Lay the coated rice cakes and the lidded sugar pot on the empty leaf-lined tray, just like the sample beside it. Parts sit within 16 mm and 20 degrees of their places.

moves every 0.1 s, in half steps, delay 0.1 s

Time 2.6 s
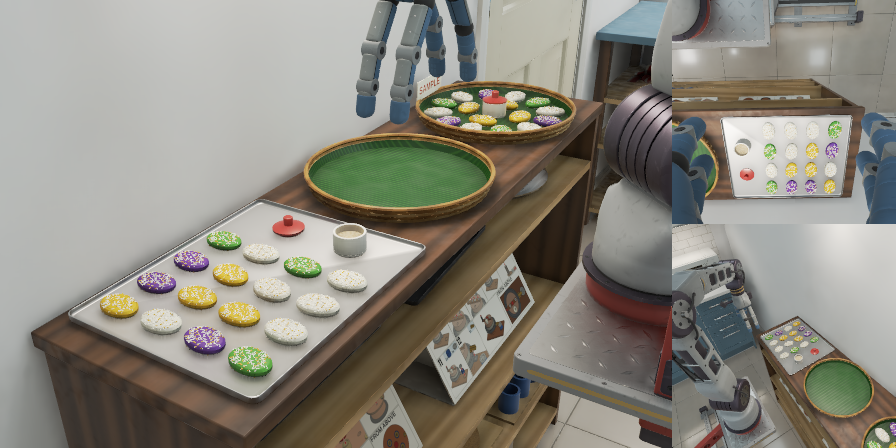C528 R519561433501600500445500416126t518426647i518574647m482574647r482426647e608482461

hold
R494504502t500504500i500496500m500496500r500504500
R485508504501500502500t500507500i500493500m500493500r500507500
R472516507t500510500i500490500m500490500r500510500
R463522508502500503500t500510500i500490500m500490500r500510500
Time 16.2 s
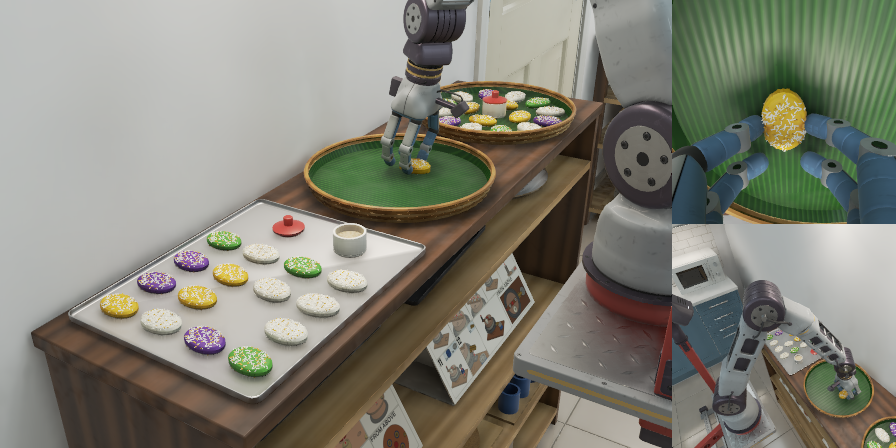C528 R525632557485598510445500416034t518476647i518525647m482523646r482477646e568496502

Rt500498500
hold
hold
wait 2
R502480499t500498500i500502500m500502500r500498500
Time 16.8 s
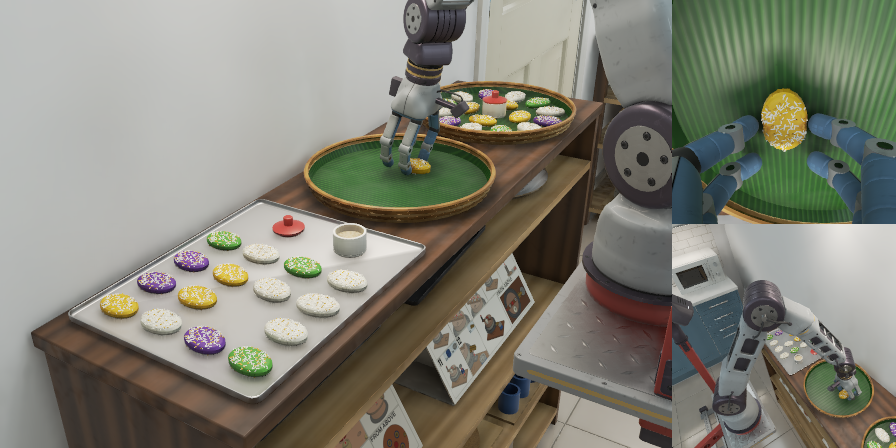C528 R525632557485598510445500416041t518471647i518529647m482528647r482472647e568496502

R499460496
R484444477499500498500
R466444456496502495500
R449454431495504494500
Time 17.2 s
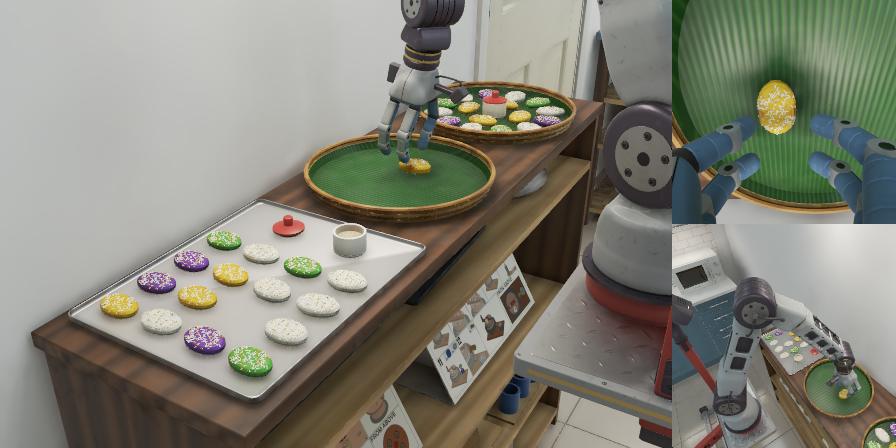C528 R524624554486598510445500417045t518470647i518530647m482530647r482470647e571493497

R439472416494504492500
R435486406493504491500
R433494405494504492500
R431498405492504493500
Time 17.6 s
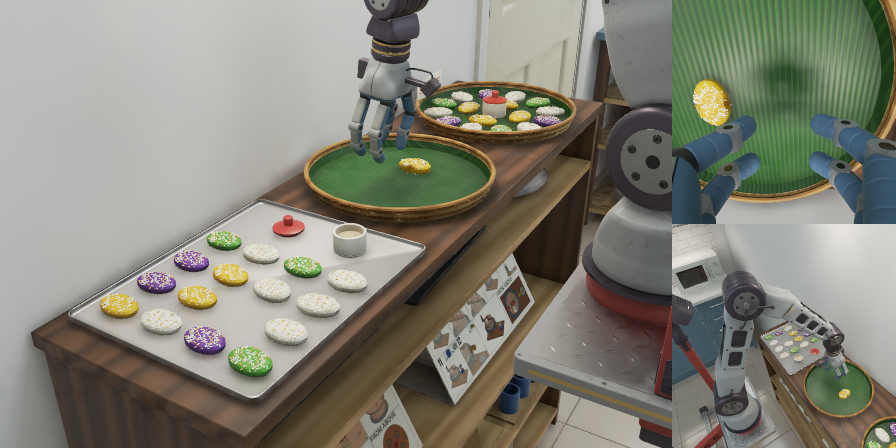C528 R512618537492599507442501418045t518470647i518530647m482530647r482470647e568490487

R431500405492504493500
R432500406491504492500
R433500405492502493500
R432502406492502493500
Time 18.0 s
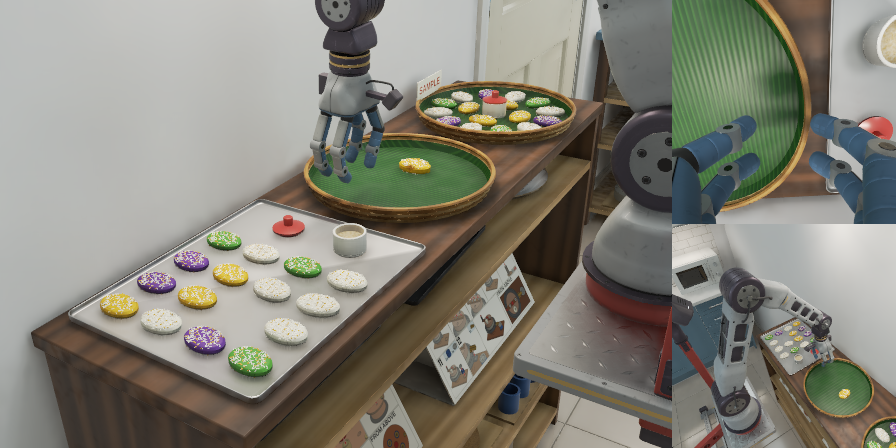C528 R499618517498600502440501420045t518470647i518530647m482530647r482470647e561491481

R432502406492504493500
R432502406491504492500
R432500403492504493500
R431500405492504493500
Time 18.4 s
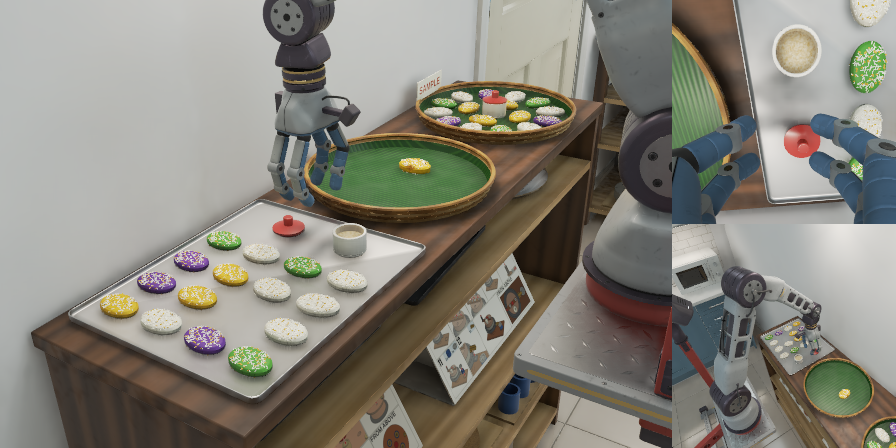C528 R485618497504600498438500421045t518470647i518530647m482530647r482470647e552493475

R433500405492504493500
R433506408491504492500
R436512408492504493500
R440522417492502493500
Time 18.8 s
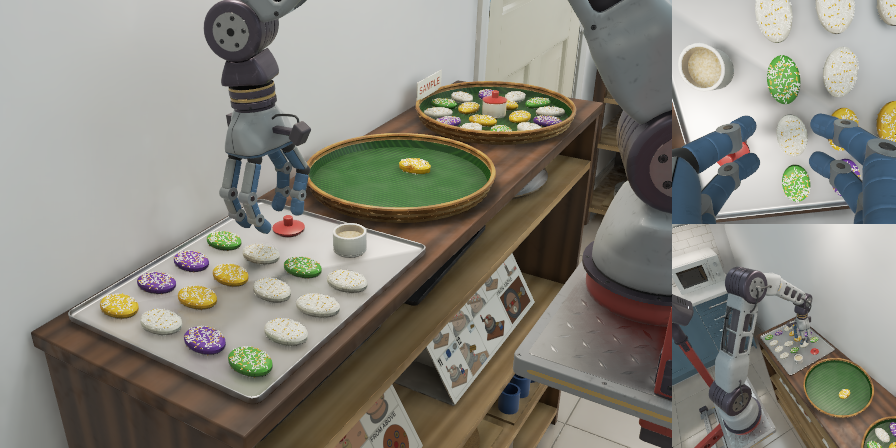C528 R472619477509599493436501423045t518470647i518530647m482530647r482470647e542498469

R451530431494502495500
R467538457494502495500
R482536476
R494524492497502500500
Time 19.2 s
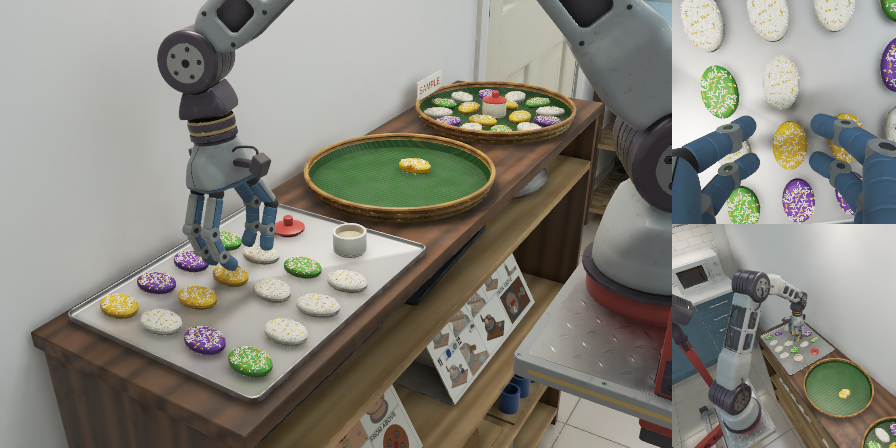C528 R464625465513598489435500424045t518470647i518530647m482530647r482470647e531505465

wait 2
R500500500
hold
R500504500500502500500
R498510501500504500500
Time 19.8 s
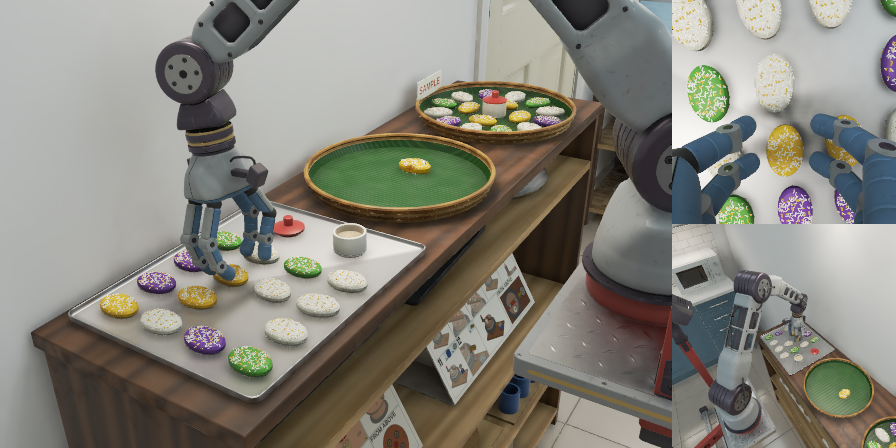C528 R463628464513598488434500425045t518470647i518530647m482530647r482470647e529507465

R497514500500504500500
R499512498500504500500
R500510500
R500510500
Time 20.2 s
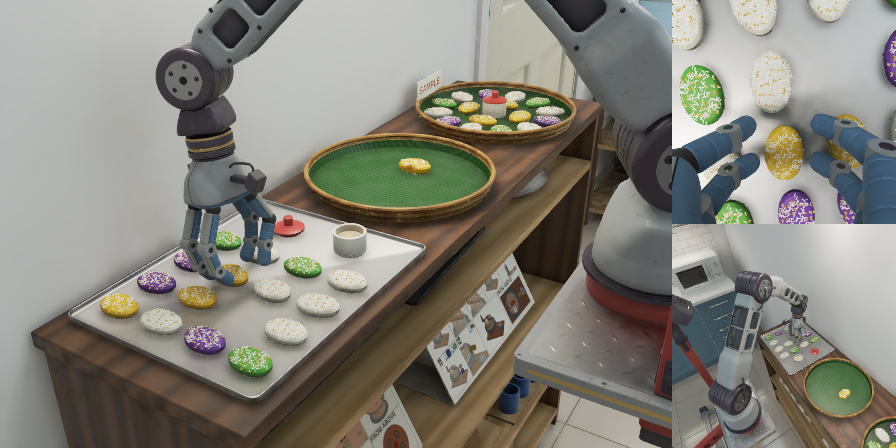C528 R463630464513598488432500426045t518470647i518530647m482530647r482470647e528508465

R500510500
R500508500
R500508500
R500510500
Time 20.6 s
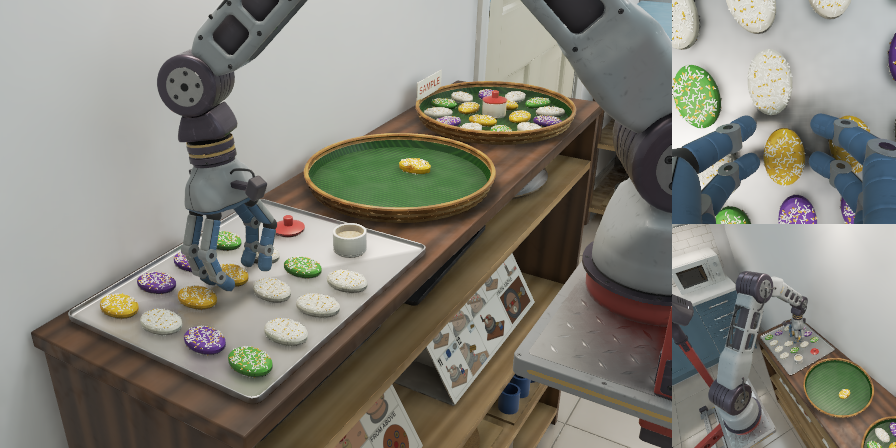C528 R463632464513598488432500427045t518470647i518530647m482530647r482470647e527509465

R500510500
R500508500
R500500500
hold
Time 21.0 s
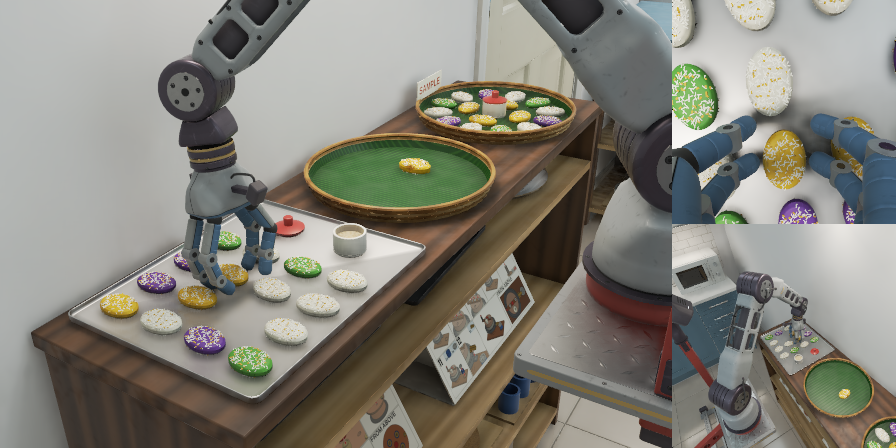C528 R463633464513598488432500427045t518470647i518530647m482530646r482470646e527509465

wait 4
Rt500503500i500497500m500498500r500502500
R498498501t500506500i500494500m500495500r500505500
hold
Rt500505500i500495500m500495500r500505500
Rt500502500m500498500r500501500
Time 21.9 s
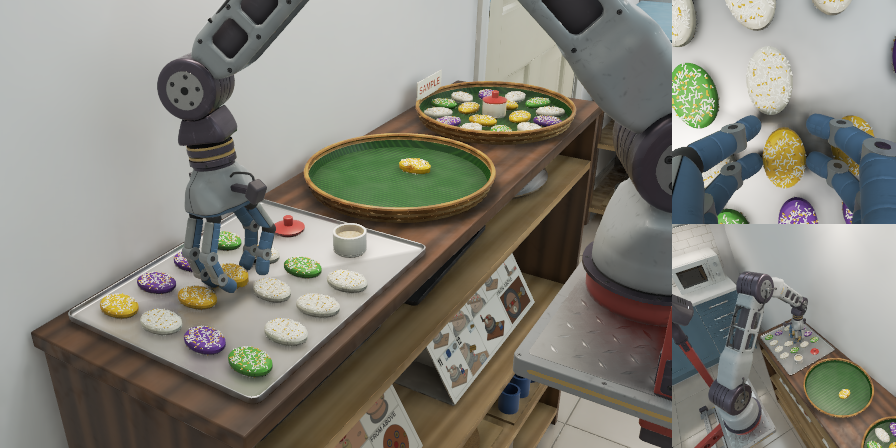C528 R463633464513598488432500427036t518475647i518526647m482527646r482473646e527509465

Rt500502500m500498500r500502500
hold
Rm500498500r500503500
Rm500497500
Rr500503500
Rt500499500m500497500
Rr500503500
hold
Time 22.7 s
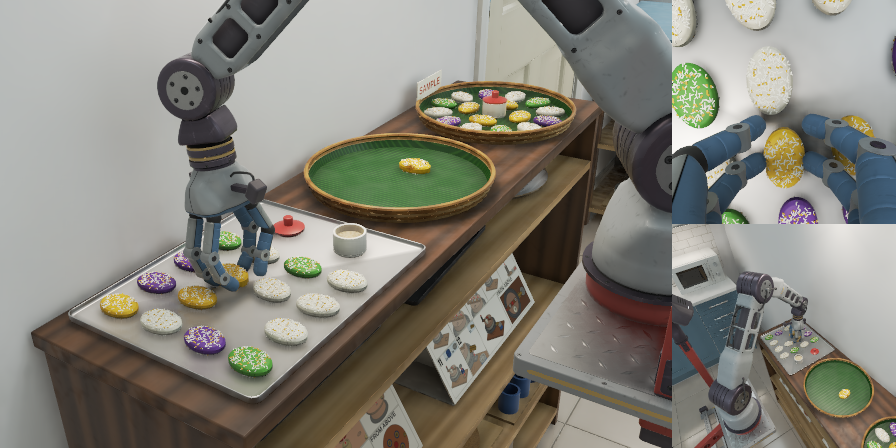C528 R463633464513598488432500427031t518477647i518523647m482523647r482477647e527509465

hold
R500498500
R500488500m500497499
R500474500r500502499
R500462500
R500456500
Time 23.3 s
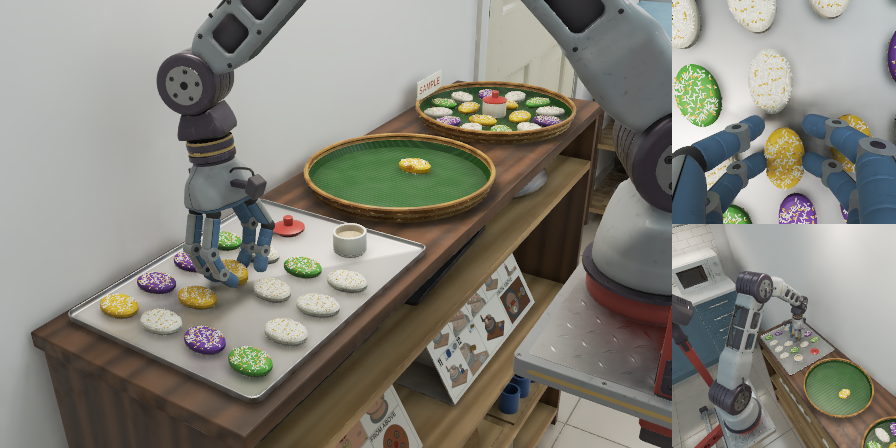C528 R463630464513598488432500427031t518477647i518523647m482523647r482477647e528508465

R502458499
R500466500
R500482500
hold
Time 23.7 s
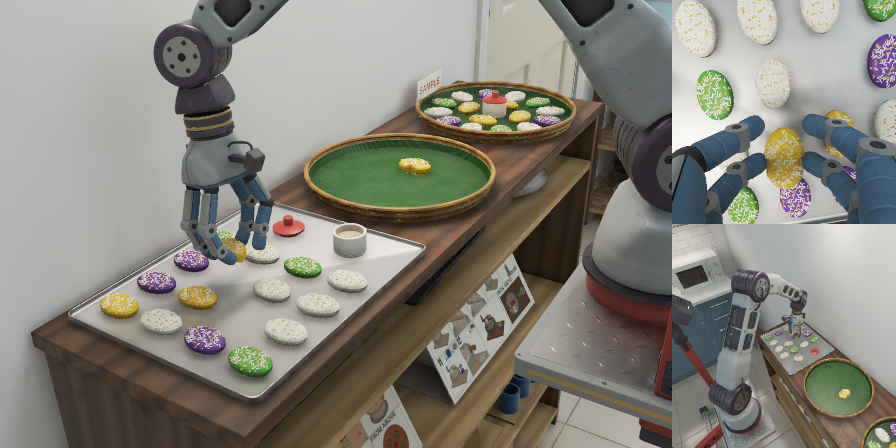C528 R463622464513598488432500427031t518477647i518523647m482523647r482477647e532505465

hold
R507494512500510500500
R517486528500520500500
R529484551500530500500
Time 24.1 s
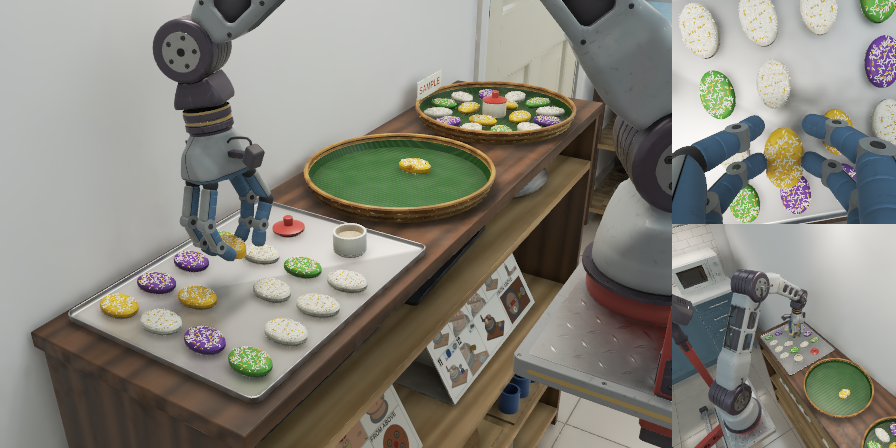C528 R463621464513598488430500428031t518477647i518523647m482523647r482477647e533504465

R539490566500536500500
R546494581500540500500m500498500
R551496587500540500500
R552500589500540500500
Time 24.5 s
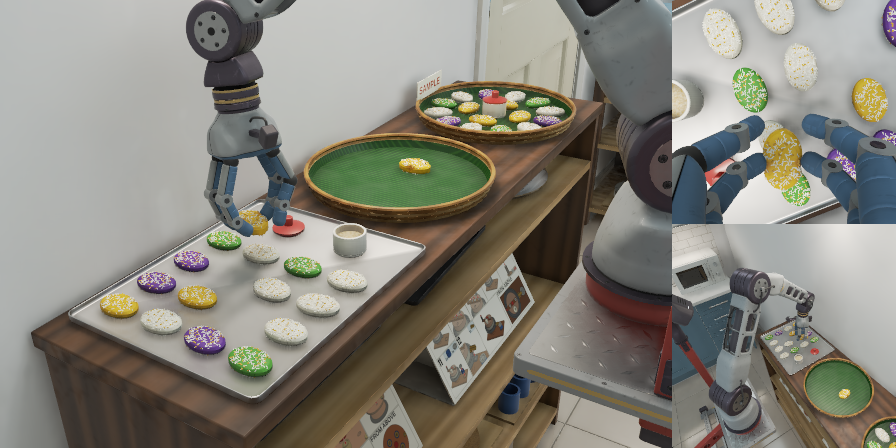C528 R470618477509598485415500447031t518477647i518523647m482523647r482477647e539500471

R553500591500540500500m500498499
R552500589502540499500
R552500589502540499500
R552500589500540500500m500499499
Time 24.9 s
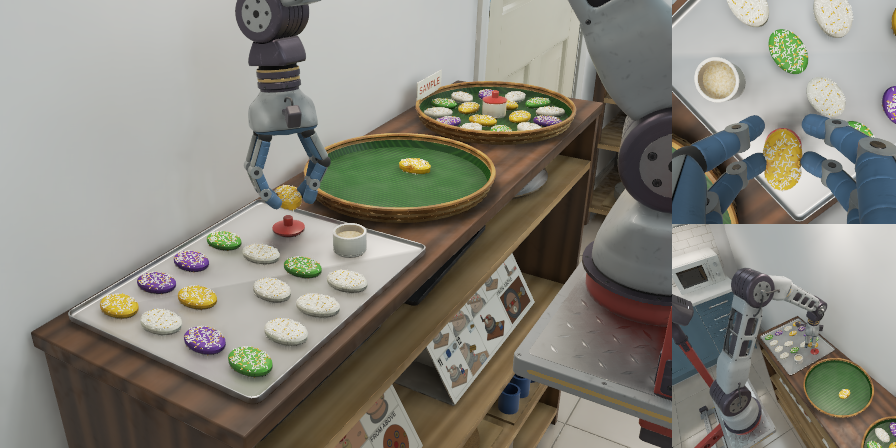C528 R480618496504598483404499473031t518477647i518523647m482523647r482477647e547497479

R551500592500540500500
R552500589500540500500
R552500589502540499500
R552500589502540499500
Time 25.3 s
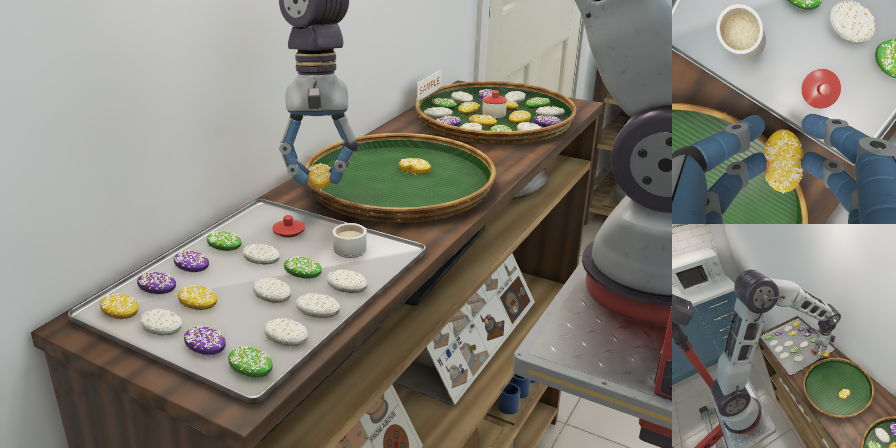C528 R490619514499598482400499501031t518477647i518523647m482523646r482477647e553496487

R552502589502540499500
R552506589500540500500m500498500
R550510587500540500500r500501500
R543520578500538500500
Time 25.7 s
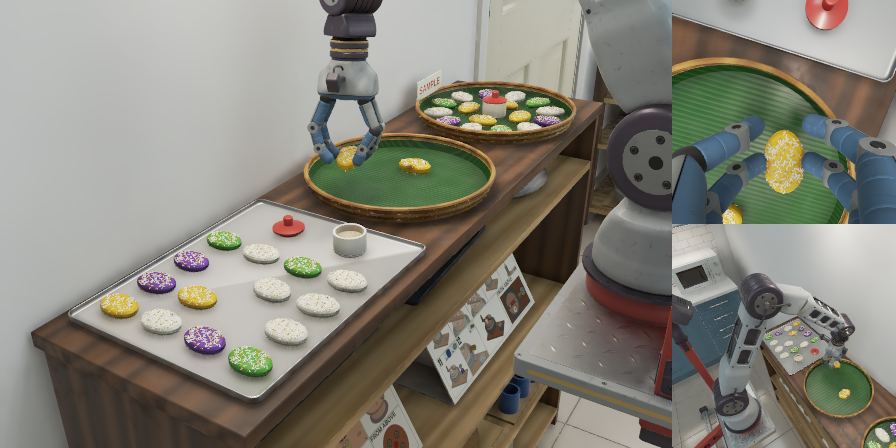C528 R500619533494598483404500530031t518477647i518523647m482523646r482477647e558496494

R536528563502532499500
R525534542502526499500
R514532525502518499500
R505520509500510500500
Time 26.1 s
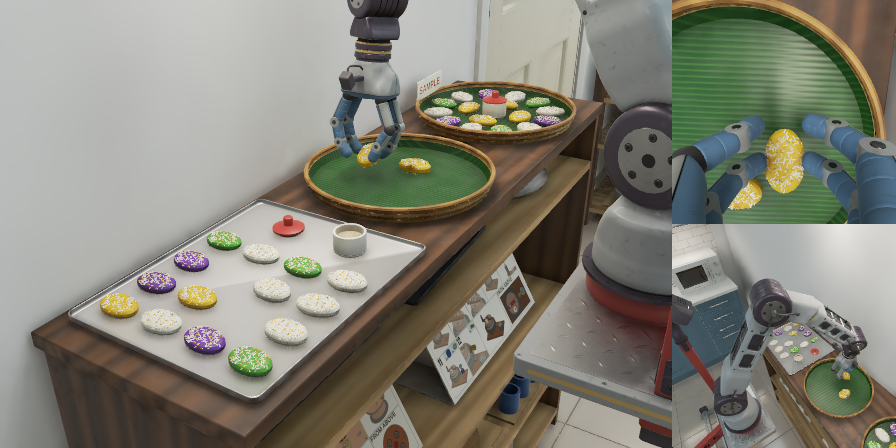C528 R508624546491598485414500551031t518477647i518523647m482523646r482477647e560499502

hold
Rr500502499
hold
hold
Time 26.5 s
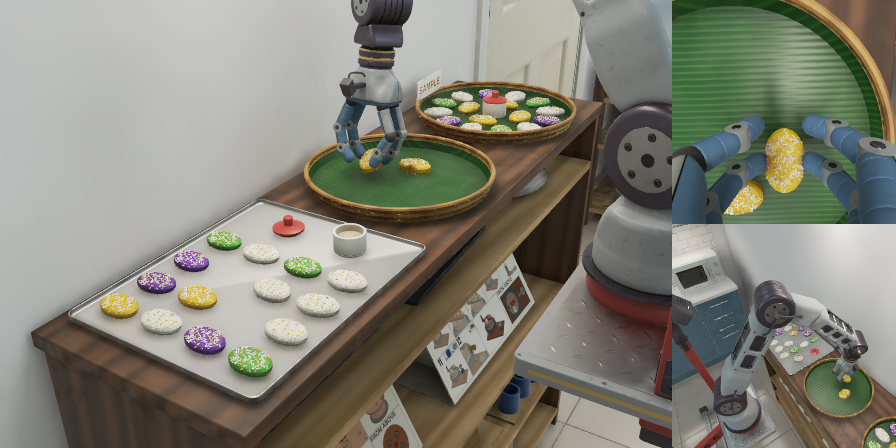C528 R508627547490598485416500555031t518477647i518523647m482523646r482477647e560500504

R500510500m500498500
R498518501
R498522501
R498518501
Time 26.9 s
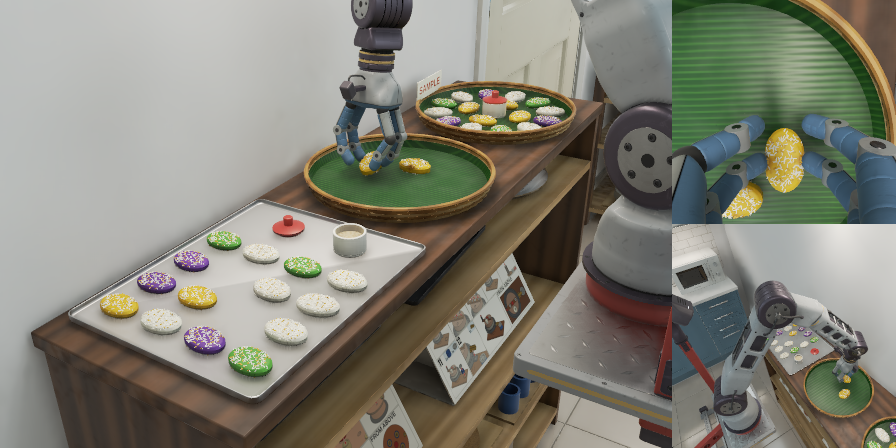C528 R508628547490598485416500555031t518477647i518523647m482523647r482477646e559501505

R500516500r500501500
R500512500
R500506500
hold
